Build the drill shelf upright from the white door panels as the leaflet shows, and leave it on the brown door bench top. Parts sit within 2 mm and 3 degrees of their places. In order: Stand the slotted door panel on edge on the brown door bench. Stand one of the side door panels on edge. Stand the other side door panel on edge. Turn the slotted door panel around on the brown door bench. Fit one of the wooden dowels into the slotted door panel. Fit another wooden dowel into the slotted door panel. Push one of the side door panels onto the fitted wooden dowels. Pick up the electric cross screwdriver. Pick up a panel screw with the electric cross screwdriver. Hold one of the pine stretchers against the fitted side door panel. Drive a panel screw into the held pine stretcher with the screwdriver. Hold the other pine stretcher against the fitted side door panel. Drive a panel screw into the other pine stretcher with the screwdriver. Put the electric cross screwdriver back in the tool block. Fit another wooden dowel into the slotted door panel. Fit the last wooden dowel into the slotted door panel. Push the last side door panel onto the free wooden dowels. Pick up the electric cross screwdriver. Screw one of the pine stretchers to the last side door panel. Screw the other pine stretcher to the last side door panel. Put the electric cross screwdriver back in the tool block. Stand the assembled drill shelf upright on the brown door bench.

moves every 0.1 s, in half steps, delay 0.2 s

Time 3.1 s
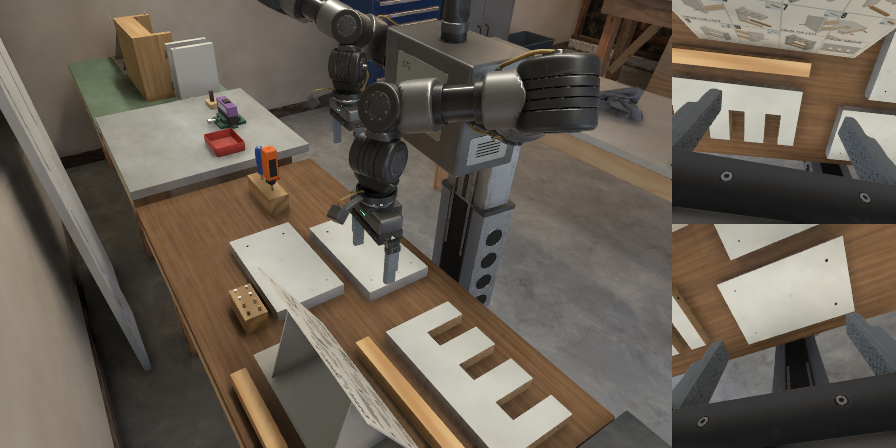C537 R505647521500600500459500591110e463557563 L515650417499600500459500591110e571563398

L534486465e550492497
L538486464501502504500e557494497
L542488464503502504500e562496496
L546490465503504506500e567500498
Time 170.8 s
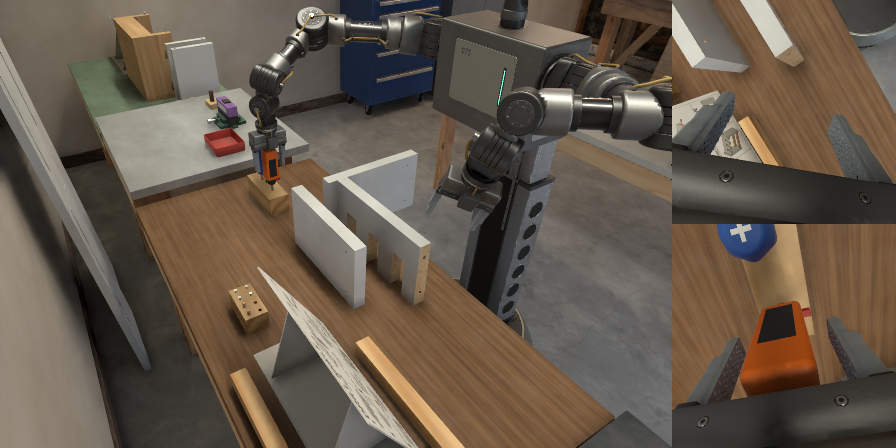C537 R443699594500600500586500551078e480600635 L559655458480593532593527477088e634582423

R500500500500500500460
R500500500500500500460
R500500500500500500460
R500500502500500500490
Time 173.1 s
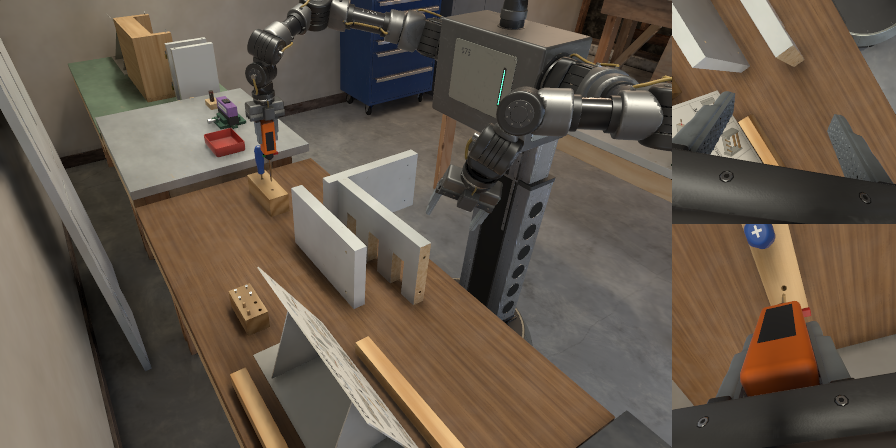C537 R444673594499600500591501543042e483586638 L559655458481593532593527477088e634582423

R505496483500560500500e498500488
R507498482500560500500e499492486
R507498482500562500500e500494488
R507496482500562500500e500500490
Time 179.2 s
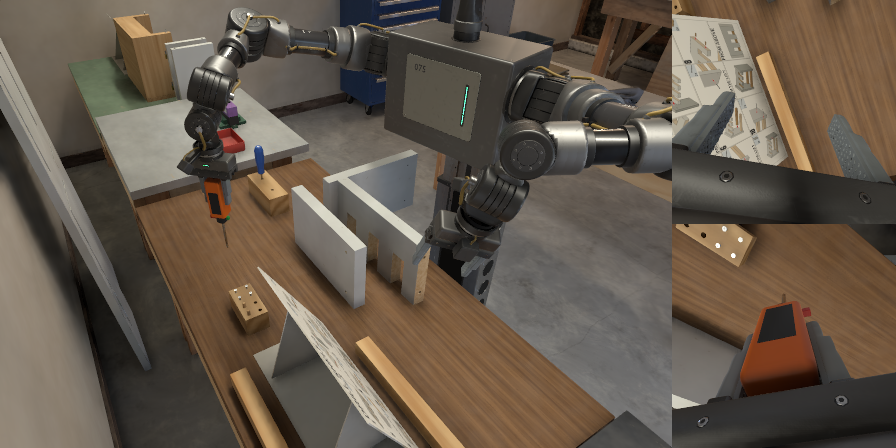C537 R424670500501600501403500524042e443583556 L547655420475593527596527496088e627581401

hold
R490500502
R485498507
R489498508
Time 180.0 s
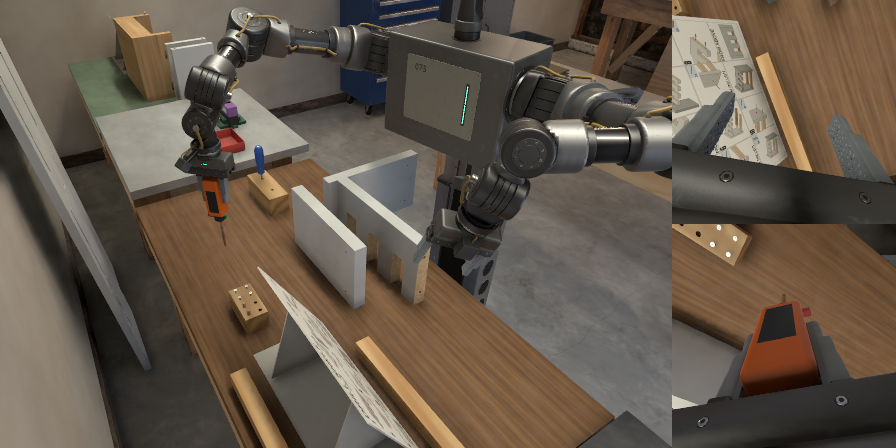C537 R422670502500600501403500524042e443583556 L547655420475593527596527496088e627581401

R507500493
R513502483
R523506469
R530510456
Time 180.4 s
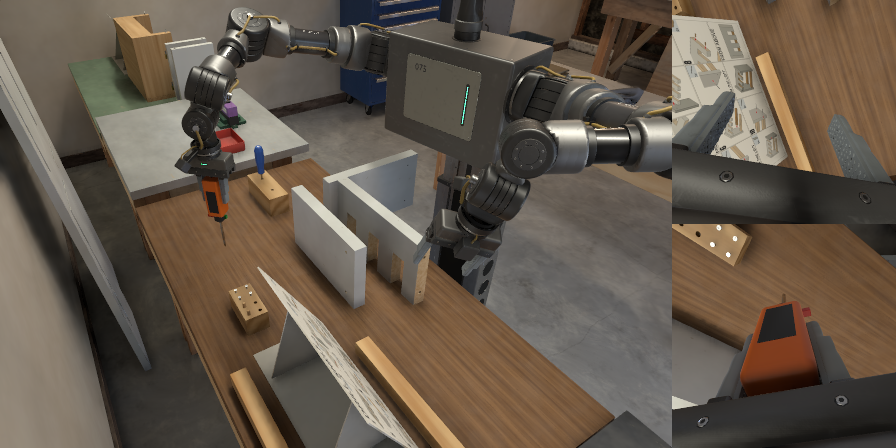C537 R422670501500600501403500524042e443583556 L547655420475593527596527496088e627581401

R540514444
R545516437498498500500
R547520436
R543520439
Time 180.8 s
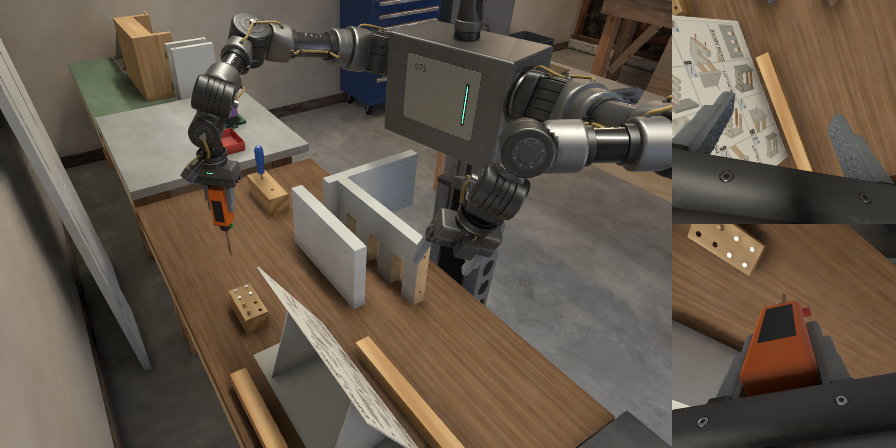C537 R428672493500600501403500524042e446585548 L547655420475593527596527496088e627581401

R535522451
R525522463
R516524479
R508522490
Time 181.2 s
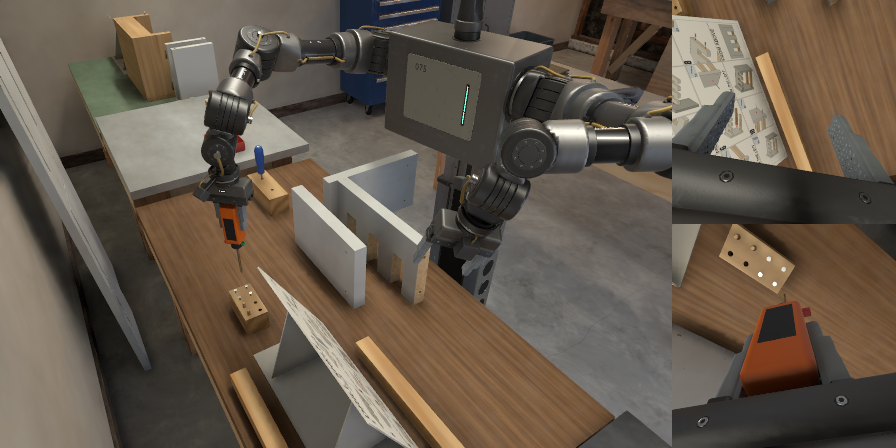C537 R436677481500600500403500523042e451590537 L547655420475593527596527496088e627581401

R504516497
R502510500
Re502498498
hold
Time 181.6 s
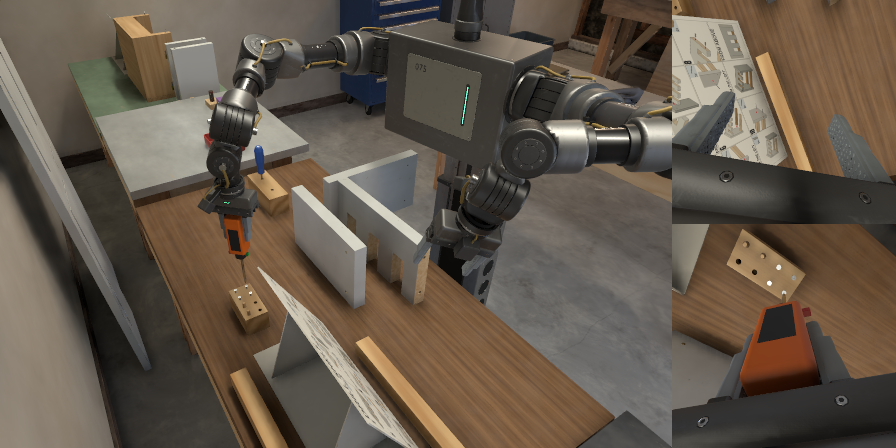C537 R438682477500600500403500523042e453593534 L547655420475593527596527496088e627581401

hold
hold
hold
R500500502
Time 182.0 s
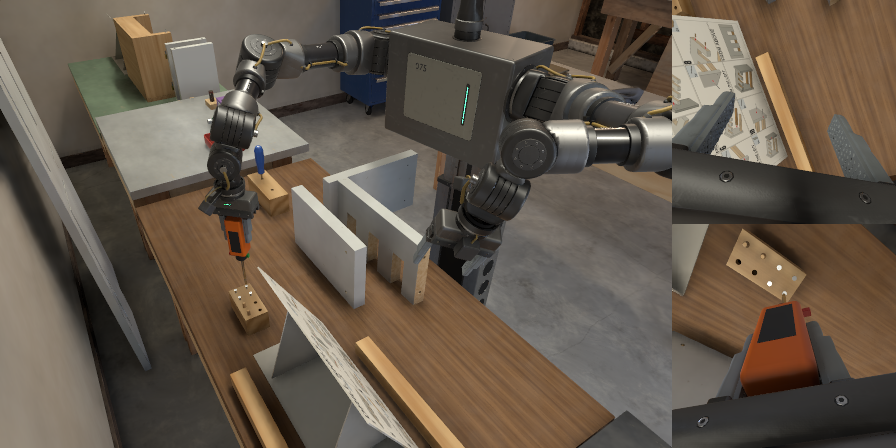C537 R438682477500600500403500523042e453593534 L547655420475593527596527496088e627581401

R500502502500500502500
R500504502
R500504502
R500504502
R500504502
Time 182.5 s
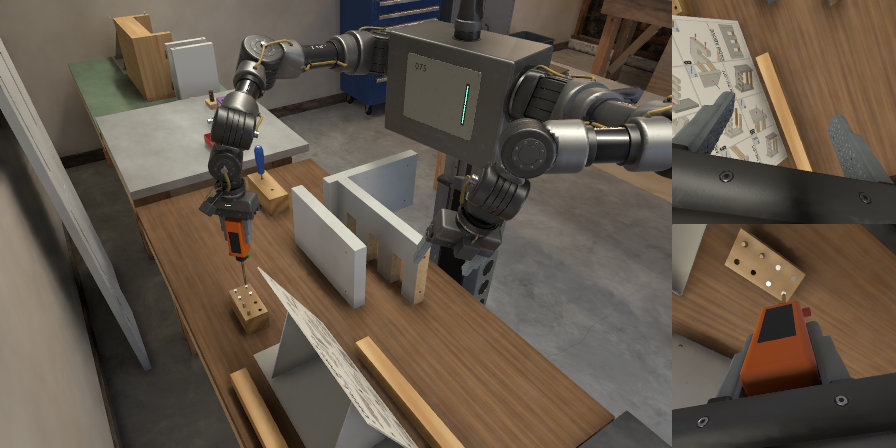C537 R438683478500600500403500523042e453594534 L547655420475593527596527496088e627581401

R500506500
hold
R500508500
hold
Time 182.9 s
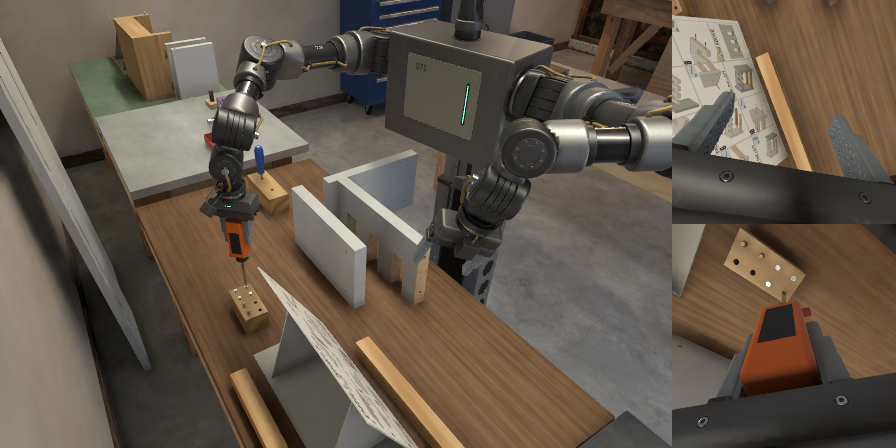C537 R438684478499600500403499523042e453594534 L547655420475593527596528496088e627581401

hold
hold
hold
hold
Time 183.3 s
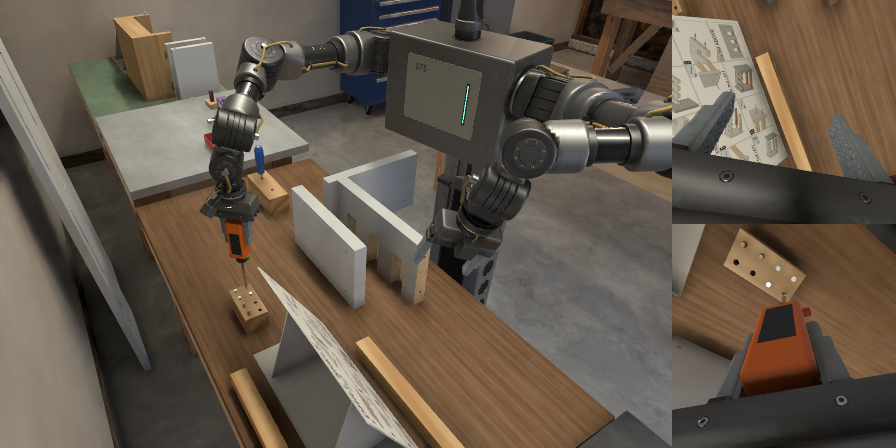C537 R438684477499600500403499523042e453594534 L547655420475593527596528496088e627581401

hold
hold
hold
hold
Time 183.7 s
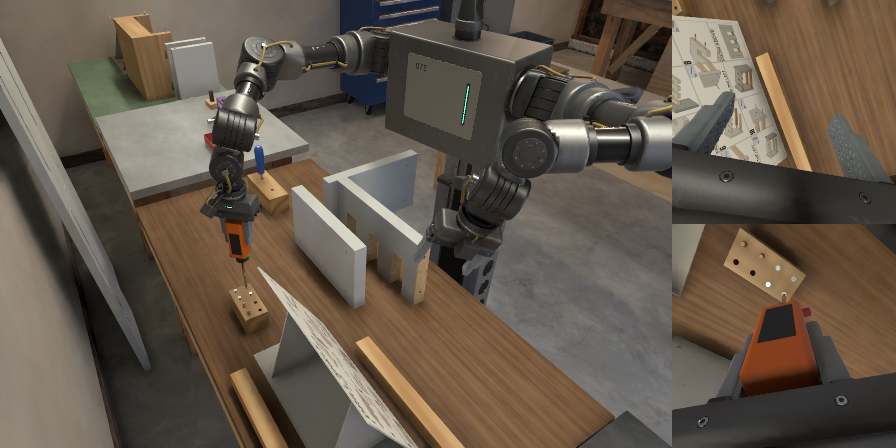C537 R438684478499600500403499523042e453595534 L547655420475593527596528496088e627581401

R500500502
R500496502
R498486500
R498474500
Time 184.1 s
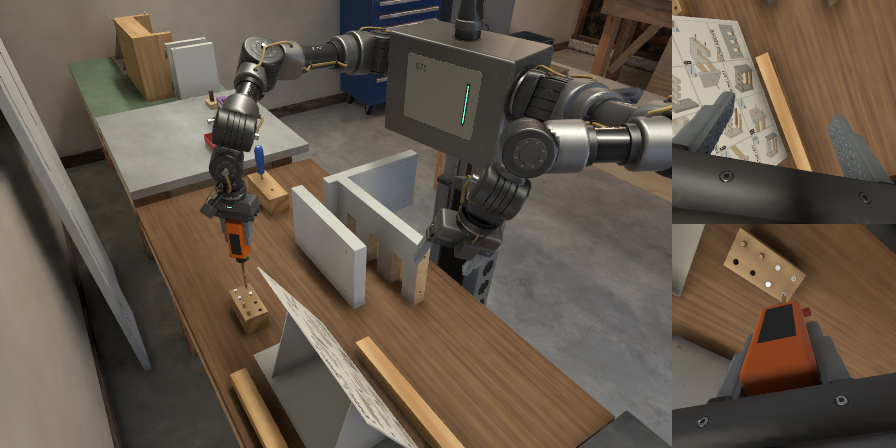C537 R438684478499600500403499523042e453594534 L547655420475593527596528496088e627581401

R500460500
R502452502
R502444502
R502438500e507456505
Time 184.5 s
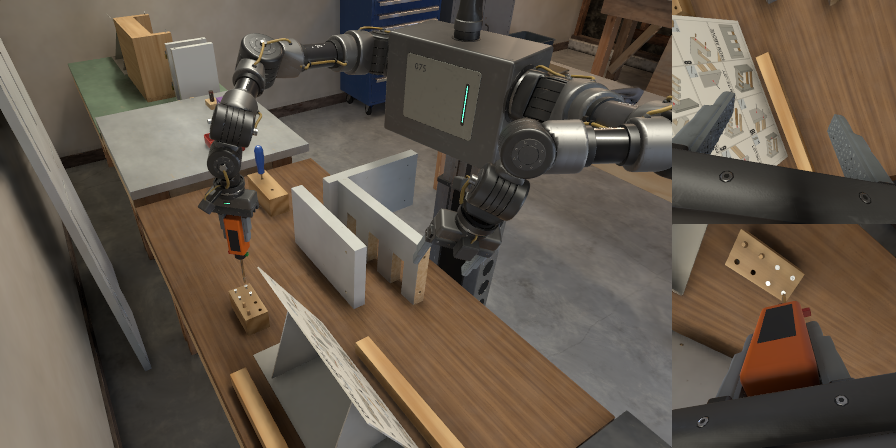C537 R438681478500600500403500523042e453592534 L547655420475593527596527496088e627581401

R500440500e511450504
R500444500e513450504
R502456502e511462502
R502468502
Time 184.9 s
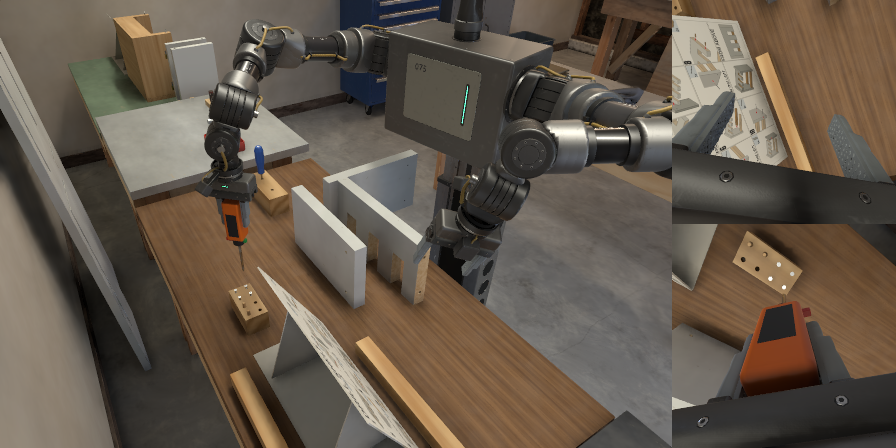C537 R438670478499600500403499523042e454584535 L547655420475593527596527496088e627581401

R500484500
hold
hold
hold
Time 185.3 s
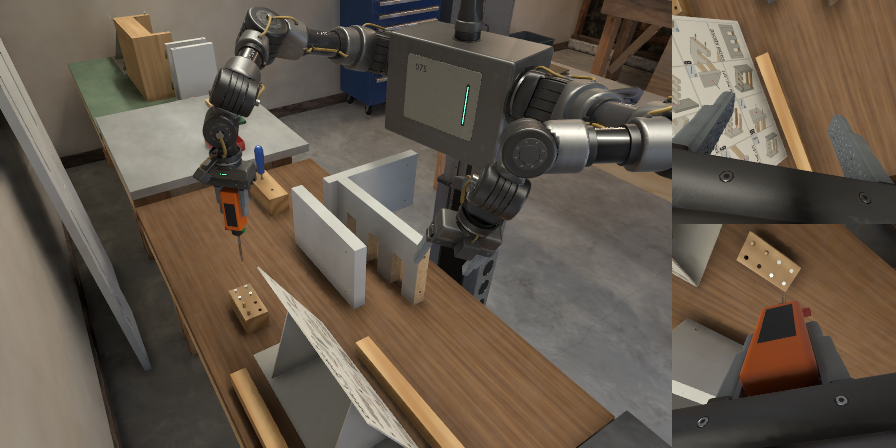C537 R438663478499600500403499523042e455579536 L547655420475593527596528496088e627581401

hold
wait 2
R502498502
hold
R500496502
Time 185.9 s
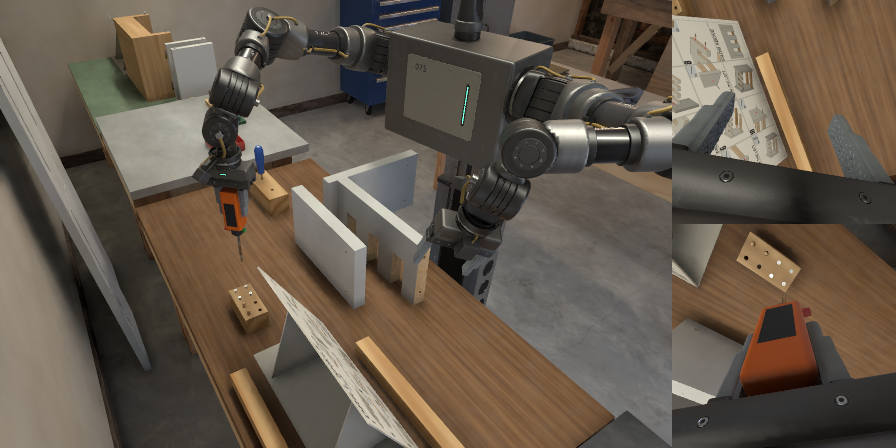C537 R438663478499600500403499523042e455579535 L547655420475593527596527496088e627581401

R500496502
hold
hold
R500508500
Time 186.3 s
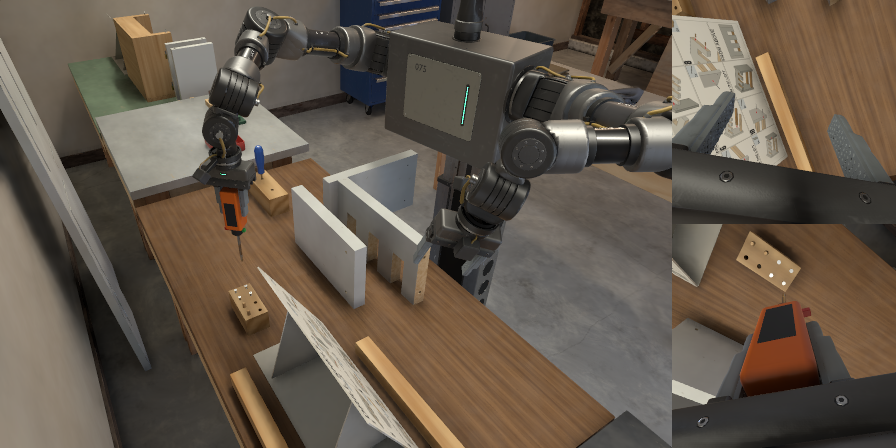C537 R438663478500600500403499523042e455579536 L547655420475593527596527496088e627581401

R500520500
R502538502500502500500
R502550500
R500558500
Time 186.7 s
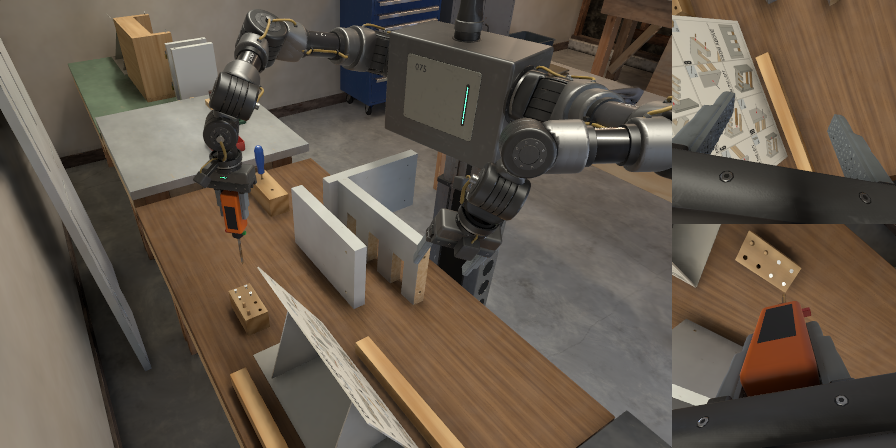C537 R438666478500600500403499523042e455580535 L547655420475593527596528496088e627581401

R500556500498500500500
R500546502
R500534502
R500520502
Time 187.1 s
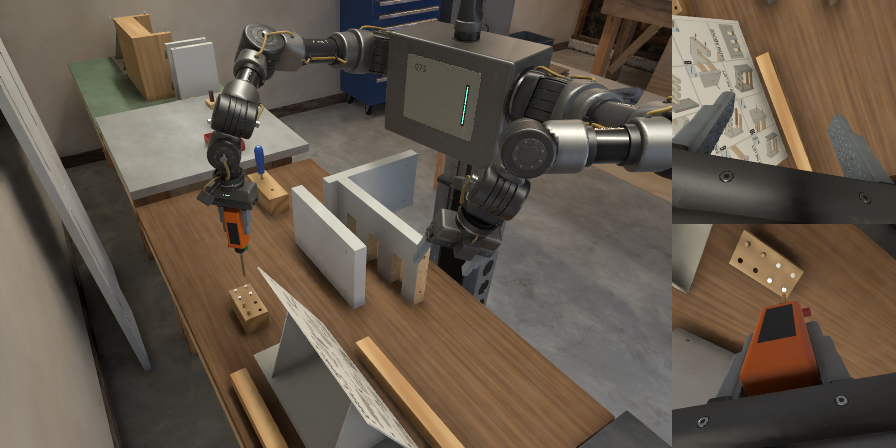C537 R438678478500600500403500524042e453588535 L547655420475593527596527496088e627581401

R502512500
R502504500
hold
hold
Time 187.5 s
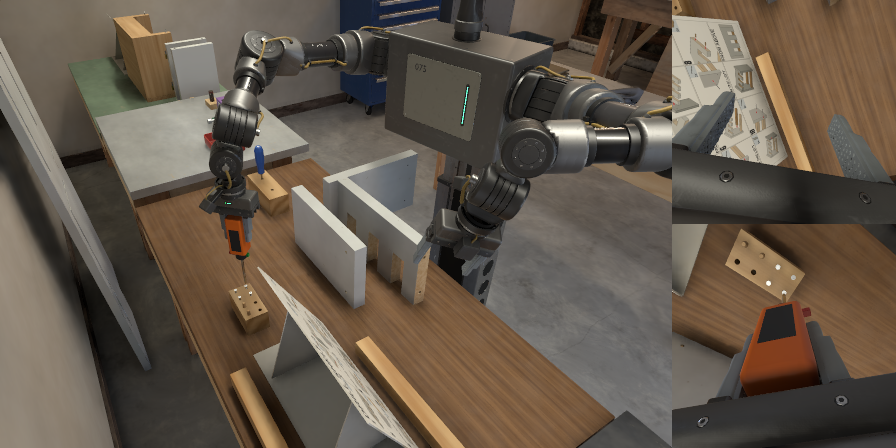C537 R438682478500600499403500524042e452591535 L547655420475593527596527496088e627581401

R500498502
R500500502
R500504500
R500506500500498498500
R500506500
R500504500
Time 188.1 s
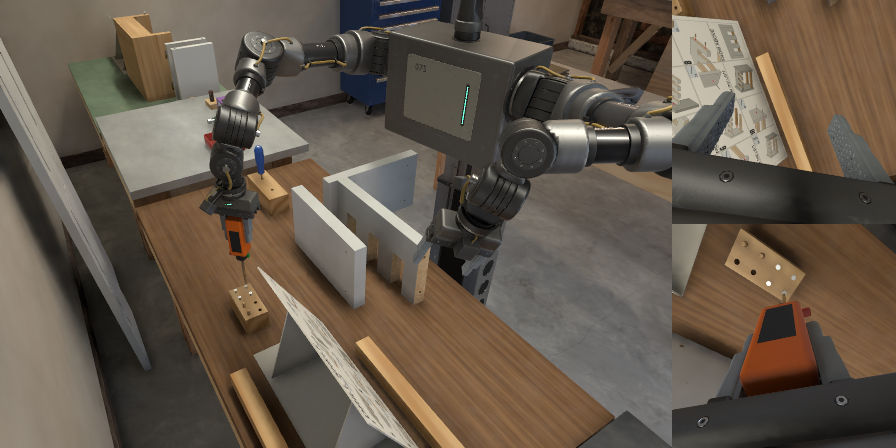C537 R438683478499600499403500524042e452592535 L547655420475593527596527496088e627581401

R500506502
R500506502
hold
R500504500
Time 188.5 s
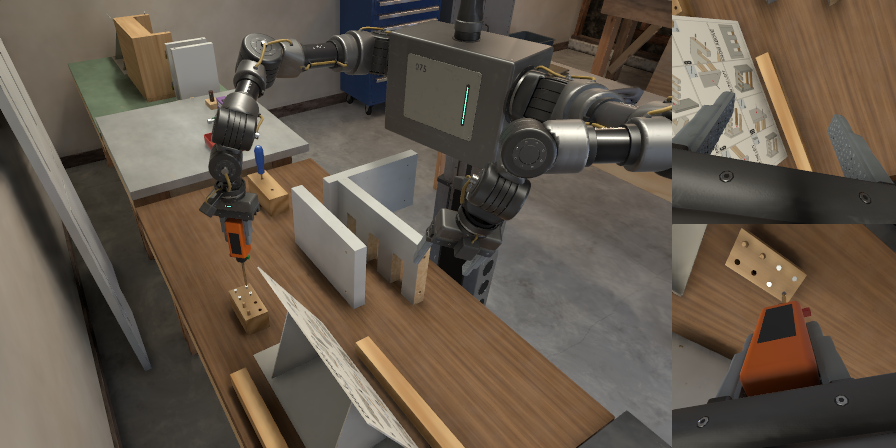C537 R438684478500600499403500523042e452593534 L547655420475593527596528496088e627581401

hold
hold
hold
hold
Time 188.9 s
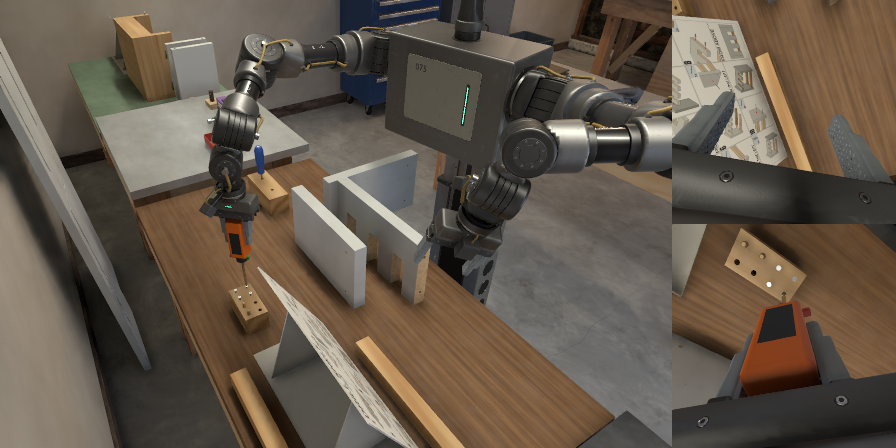C537 R438684478500600499403500523042e452593534 L547655420475593527596528496088e627581401

hold
hold
hold
hold
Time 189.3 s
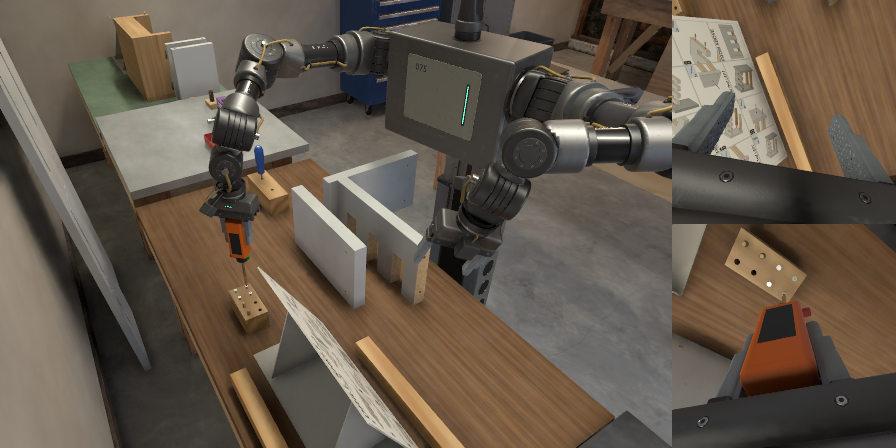C537 R438684478500600499403500523042e452593534 L547655420475593527596528496088e627581401

hold
hold
hold
hold
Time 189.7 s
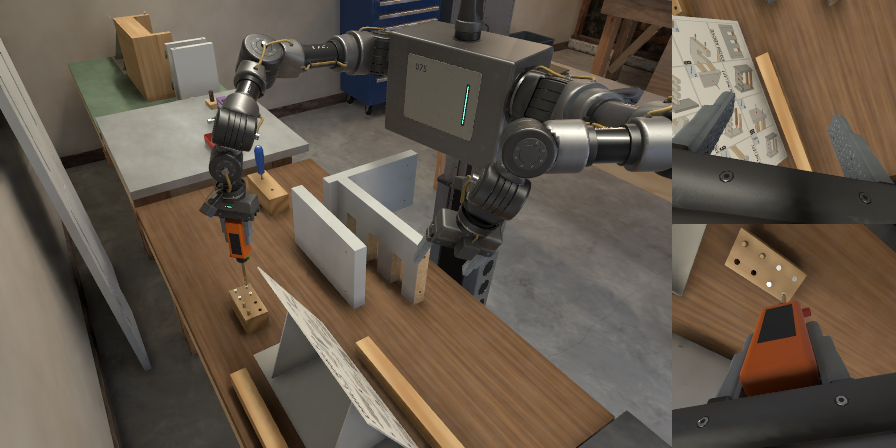C537 R438684478500600499403500523042e452593534 L547655420475593527596528496088e627581401

R498500500
R498494500
R500486500
R500474500
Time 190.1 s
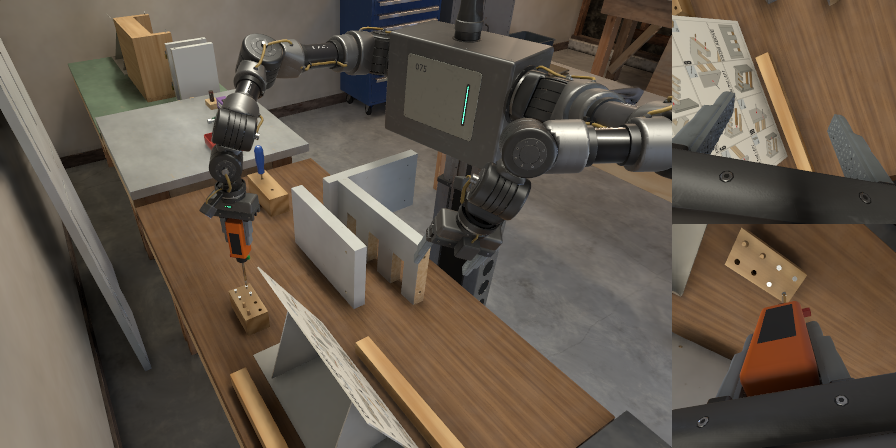C537 R438684478500600499403500523042e452593534 L547655420475593527596528496088e627581401

R502462502e504468501
R502452502
R502444502
R500438500
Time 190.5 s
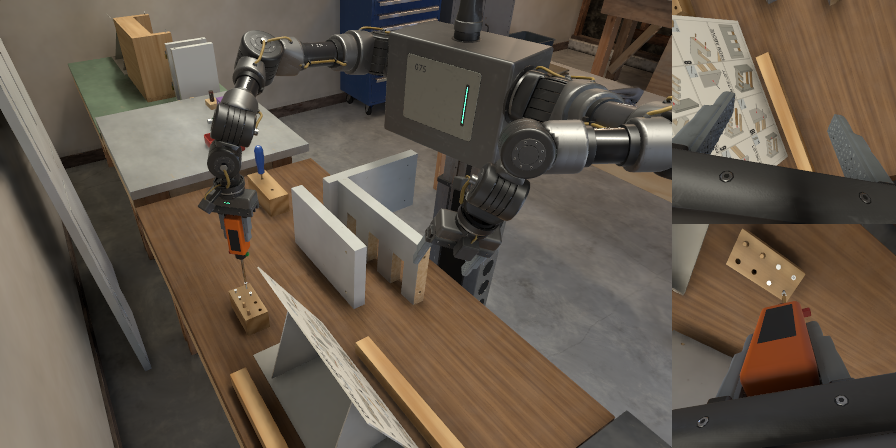C537 R438681478500600499403500523042e453590535 L547655420475593527596527496088e627581401

R500438500
R500444500
R500456500
R500470502
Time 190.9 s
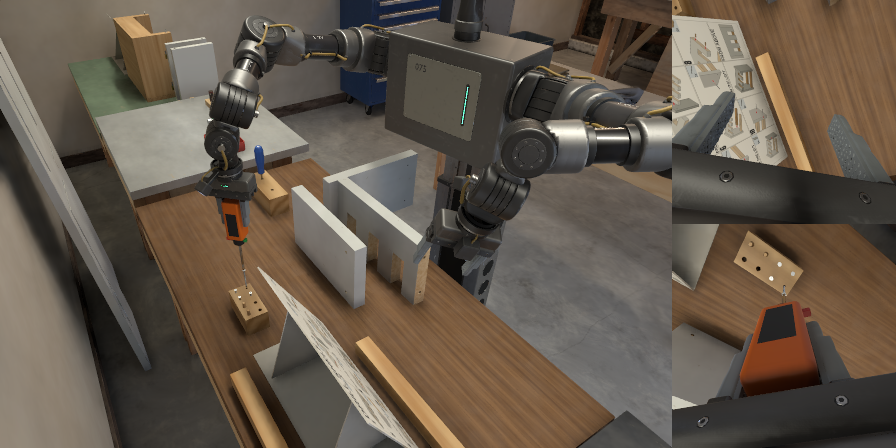C537 R438669478500600499403500523042e454583536 L547655420475593527596527496088e627581401

R500484500
hold
hold
hold
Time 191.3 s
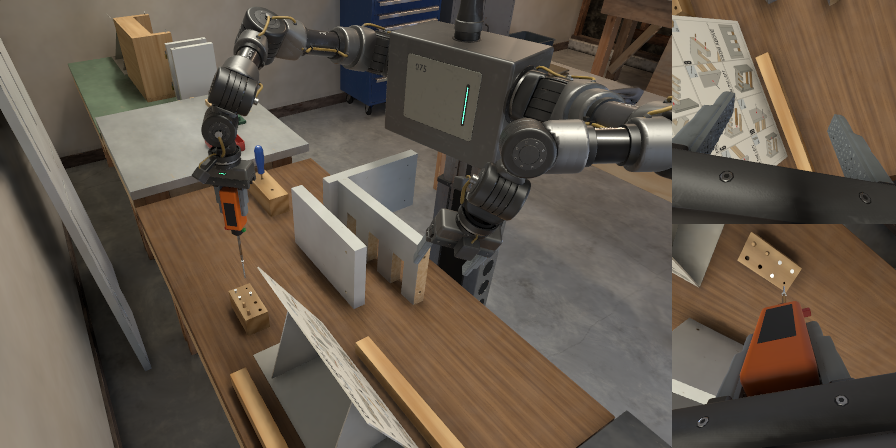C537 R438663478500600499403500523042e455579536 L547655420475593527596527496088e627581401

hold
R503492507500494500500 L509500494502494500500
R505488515498486500500 L519502484502486500500
R505480526494474501500 L535502469504474497500
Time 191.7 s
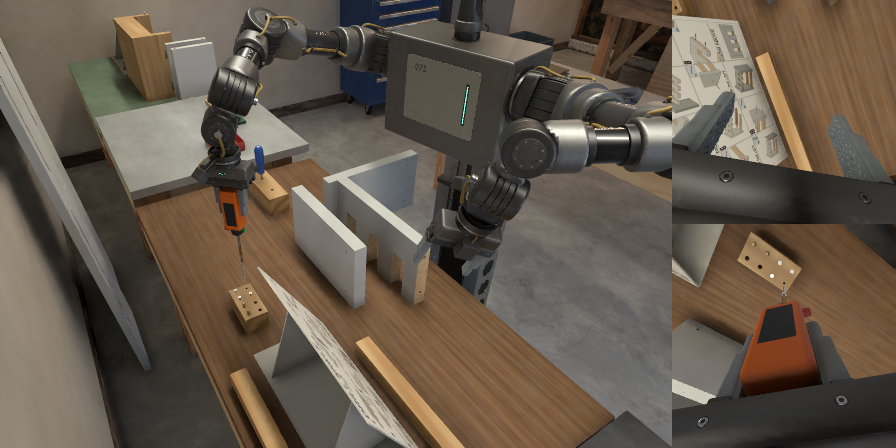C537 R438663478500600499403500523042e455579536 L547655420475593527596527496088e627581401

R507474535490464502500 L549502458506464497483
R509468545488454502500 L561504446507456497500
R512466553488448500500e470464587 L570506438509448494467
R514462554486446501500e476464586 L573506433509446494500
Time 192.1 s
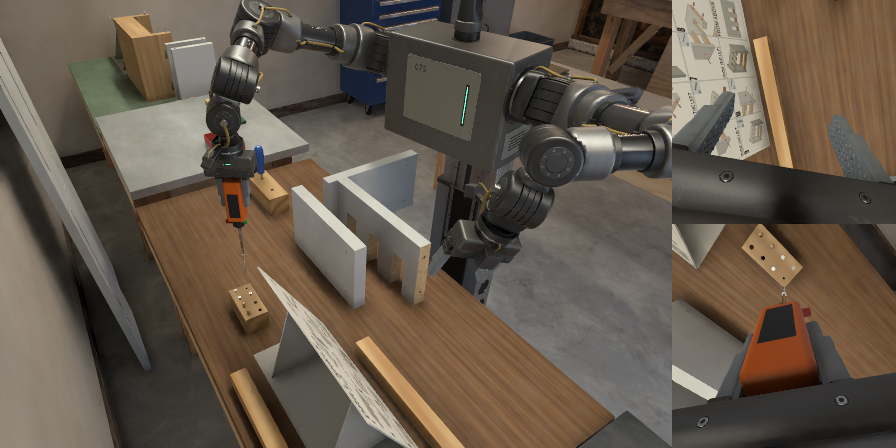C537 R439660483500600495400500503042e451575544 L554655413471592525595526516086e634584401

R512462555486444501500e478470588 L575508433509446494490
R512464553488446500500e483476585 L566508441509452494500
R512464555488444500500e485480584 L557506448507456495500
R512466555486444503500e489482583 L542504464506468497500
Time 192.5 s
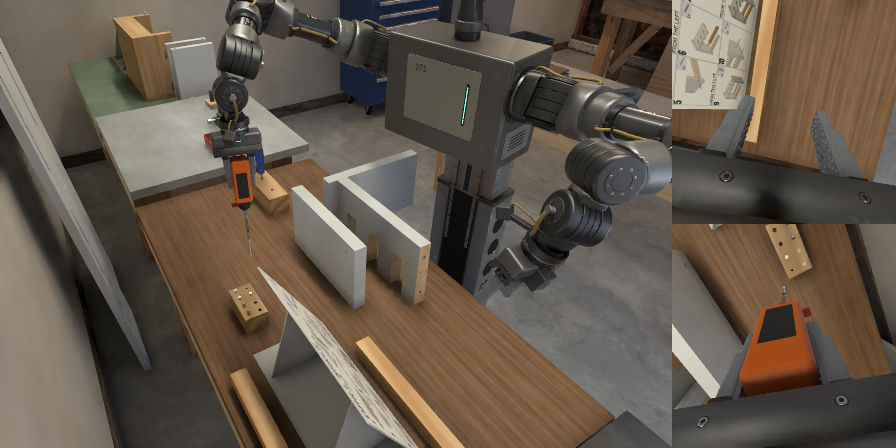C537 R442653494502599486406497466042e446569562 L569657399466592520584520551054e649589404

R512464555486444503500e492484585 L528502476504478497500
R512462555486446501500e497488580 L514502489
R512462555488446500500e498490578
R512464555488444500500e502492575
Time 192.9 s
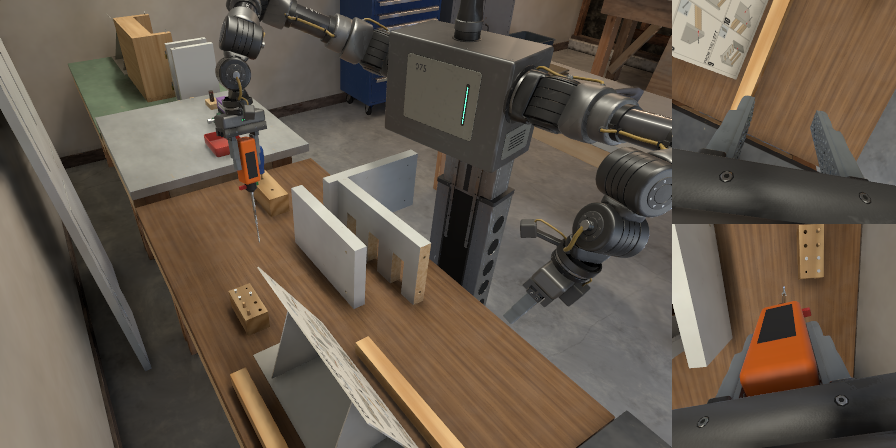C537 R444646505508597478426491433042e443565579 L576658392465592516572516568054e657592407

R513464557486444503500e505492570 L500500500
R515464556486444503500e507494570
R514464554486446503500e508496564
R514468550488450500500e508498553
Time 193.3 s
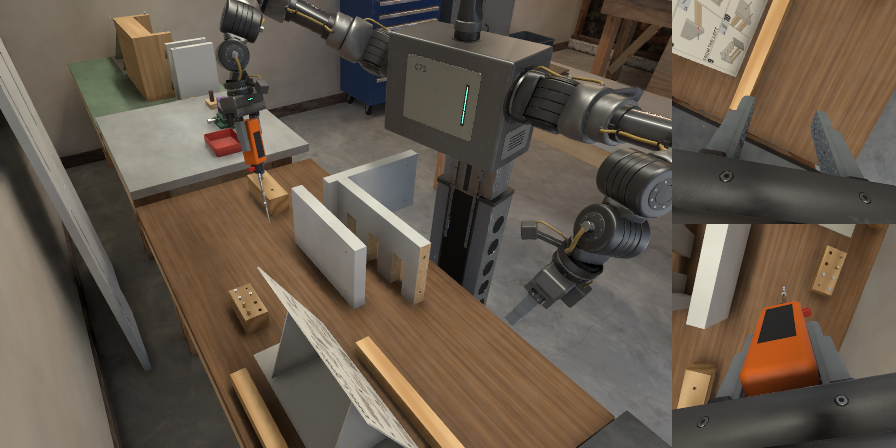C537 R447639516516595474457483411042e444564594 L576658392465592516572516568054e657593407

R511472545490456500500e509496545
R508478533494468501500
R506484521496478501500
R504492509
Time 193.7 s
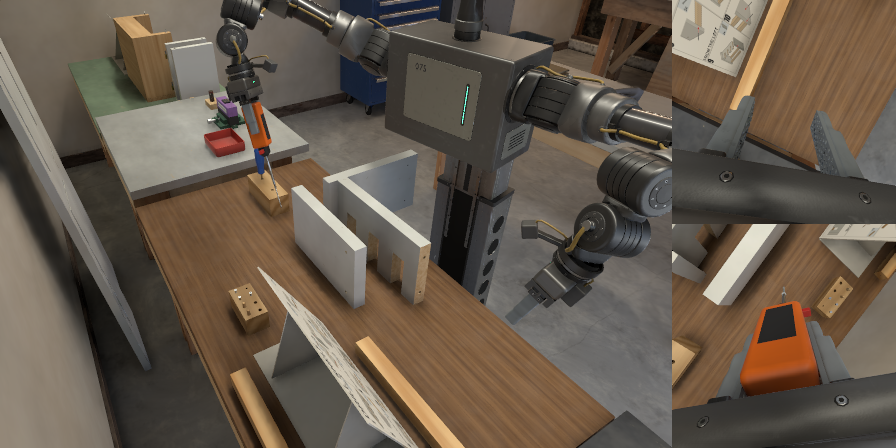C537 R450633525524593473488475404042e446563606 L577658392465592516572516568054e657593407

hold
hold
hold
R500496500498500500500
B498500503
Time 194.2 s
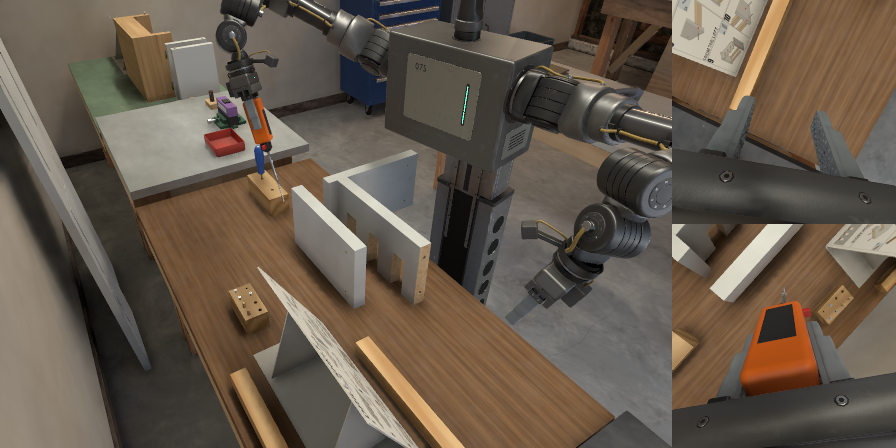C537 R450632527525593474495474404042e446563608 L577658392465592516572516568054e657592407

B491500514
R502498502 B481500528
R509496502 L509498502 B471499542
R513492504 L513496506 B463498553
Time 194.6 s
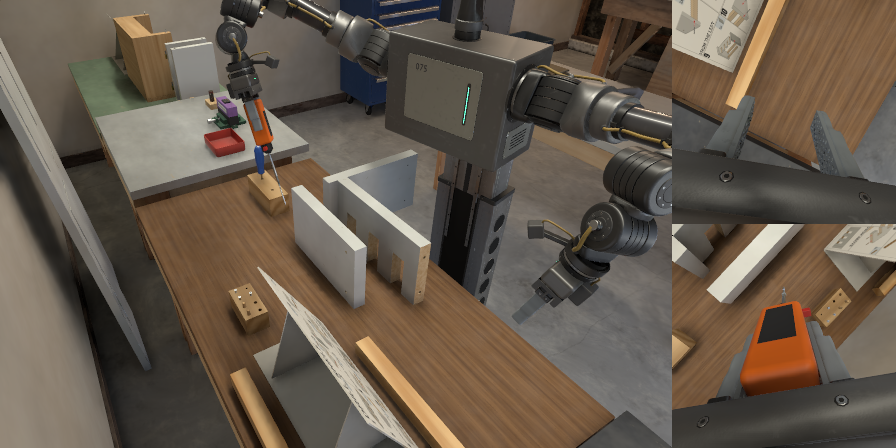C537 R452632525527593474498473404042e447563607 L582658393465592515570515570054e660592409

L511496504 B456498563
B453497567
R500498502 L501498504 B451497571
R498498500 L498498502500498500500 B452497571
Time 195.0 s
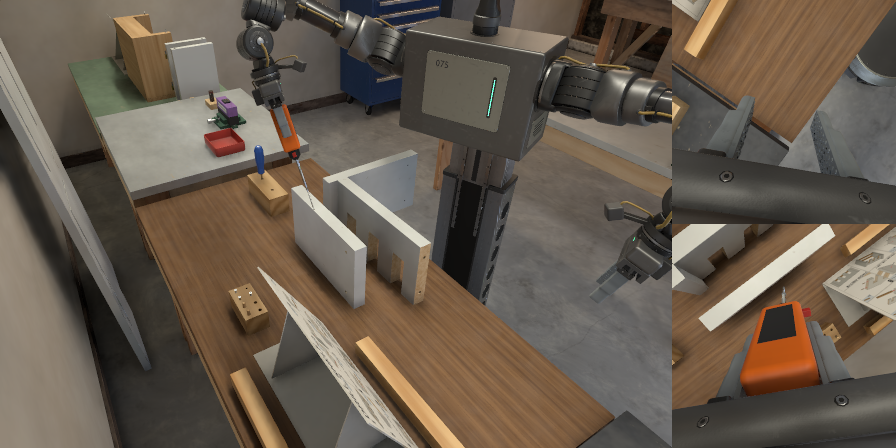C537 R471632515530593479514474405042e450563596 L622658407462592509557516581054e692593434

B455497565
B459498559
B466498547
R494502499 B474499537
